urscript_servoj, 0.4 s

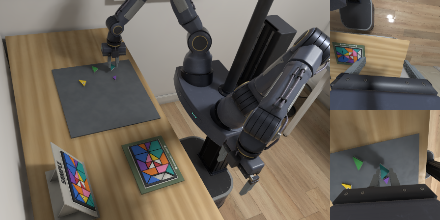R joints 28 30 5 107 -33 39 -81, 409 -373 50, 0 0 -100, -99 14 0, 24. L joints 10 1 -22 95 -17 74 -28, 330 460 273, 0 0 -100, 0 100 0, 110. Torso joints 535. Base. Camera 825 749 1000, -40 -57 -71, -89 42 16
servoj([0.4915, 0.5200, 0.0812, 1.8676, -0.5805, 0.6891, -1.4121]) # right
rq_move(199) # right
servoj([0.1683, 0.0138, -0.3859, 1.6631, -0.3037, 1.2893, -0.4945]) # left
rq_move(0) # left
set_torso([0.535])
set_base([0.000, 0.000, 0.0000])

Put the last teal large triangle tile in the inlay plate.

servoj([0.2500, 0.5465, 0.1319, 1.9961, -0.6900, 0.6773, -1.3061]) # right
rq_move(220) # right
set_base([0.000, 0.000, 0.0005])
